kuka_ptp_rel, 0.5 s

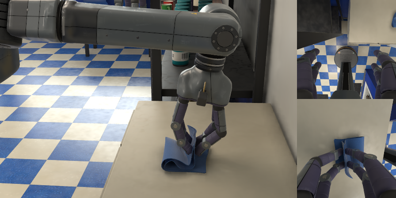R joints 107 41 -120 50 -67 94 8, 720 -362 57, -17 1 -99, -98 5 17, 0, tips 22 -16 175, 22 4 175, -22 8 178, -22 -9 177. L joints 125 29 -102 87 -60 97 -33, 535 3 264, 0 0 -100, 0 -100 0, 151, tips 22 88 176, 22 -88 176, -22 -88 176, -22 88 176. Torso joints 617. Camera 728 -1152 479, -12 92 -37, 99 12 -3

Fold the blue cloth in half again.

R: PTP_REL {A1 0.85, A2 2.26, A3 0.00, A4 4.05, A5 -0.71, A6 -0.58, A7 1.69}
R: GRIP(0.0)
L: PTP_REL {A1 -0.03, A2 0.03, A3 -0.02, A4 -0.01, A5 -0.01, A6 -0.01, A7 -0.05}
